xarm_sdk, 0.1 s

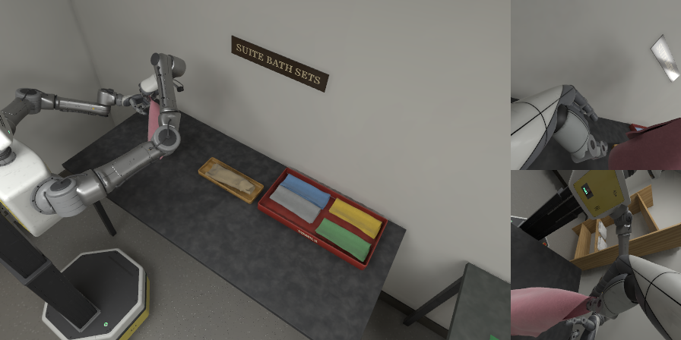R 672 -2 429, 17 44 -88, -91 40 2, 0, tips 17 41 135, 19 54 135, 7 49 67, -11 47 60. L 745 129 243, -5 -95 -31, -100 5 0, 25, tips 14 -22 134, 16 -80 135, 7 -47 80, -11 -43 71. Base. Camera -105 -1062 1433, 55 33 -77, 57 -82 6
right.set_servo_cartesian([671.7, -2.3, 429.3, 178.7, 28.1, -114.5])
right.set_gripper_position(0)
right.move_thumb(16.8, 40.7, 135.0)
right.move_index(19.3, 54.1, 135.4)
right.move_middle(7.2, 48.6, 67.4)
right.move_ring(-10.7, 46.9, 60.3)
left.set_servo_cartesian([745.3, 128.5, 242.9, -179.6, -72.1, -93.5])
left.set_gripper_position(205)
left.move_thumb(13.9, -22.2, 133.8)
left.move_index(16.2, -79.9, 135.2)
left.move_middle(6.6, -46.9, 80.3)
left.move_ring(-10.8, -43.4, 71.5)
base.move(0.0, 0.0, 0.0)

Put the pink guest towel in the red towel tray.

right.set_servo_cartesian([671.3, -2.6, 429.3, 179.7, 28.2, -114.0])
right.move_thumb(19.9, 65.3, 125.1)
right.move_index(22.2, 30.9, 124.2)
right.move_middle(7.2, 47.8, 68.0)
right.move_ring(-10.7, 46.9, 60.2)
left.set_servo_cartesian([745.6, 124.7, 244.6, -179.6, -72.1, -93.7])
left.set_gripper_position(182)
left.move_thumb(13.9, -23.2, 133.8)
left.move_index(16.2, -78.9, 135.2)
left.move_middle(6.6, -47.0, 80.4)
left.move_ring(-10.8, -43.4, 71.4)
base.move(0.0, 0.1, 0.0)
